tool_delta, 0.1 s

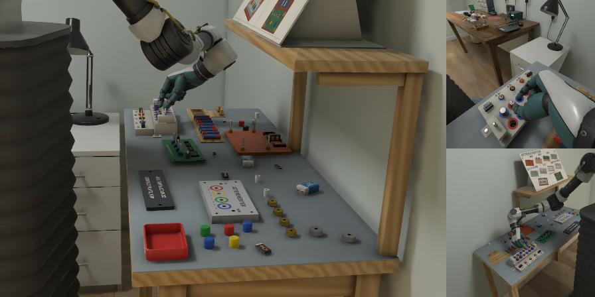R -155 402 1645, -47 82 -34, -60 -1 80, 6, tips 15 32 124, 15 62 126, 7 45 70, -10 40 65, -22 40 58. Base. Camera 474, 1 31 95, 100 -4 0

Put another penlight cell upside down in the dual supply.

R479504483496464510501t500500500i499501500m499500502l500499501 B500500500
